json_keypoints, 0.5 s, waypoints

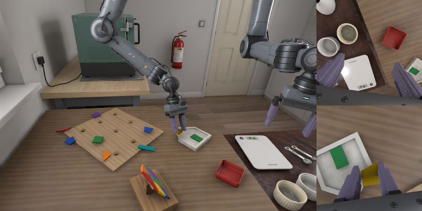R 234 -36 60, 36 26 -90, 60 -80 0, 35. L 418 278 240, 3 -6 -100, -31 -95 5, 94. Base. Camera 920 -83 555, -87 -7 -48, -10 99 4
{"right": {"points": [190.7, -67.6, 167.8, 217.3, -13.9, 60.3, 250.2, -57.9, 60.5]}, "left": {"points": [414.2, 285.3, 359.2, 400.8, 223.5, 242.4, 435.8, 331.9, 236.7]}, "base": [0.0, 0.0, 0.000]}

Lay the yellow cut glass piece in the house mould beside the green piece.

{"right": {"points": [206.8, -34.5, 152.9, 220.0, 22.7, 45.3, 259.2, -8.3, 45.2]}, "left": {"points": [414.3, 285.5, 359.3, 400.8, 223.6, 242.5, 435.8, 332.0, 236.8]}, "base": [0.0, 0.1, 0.000]}
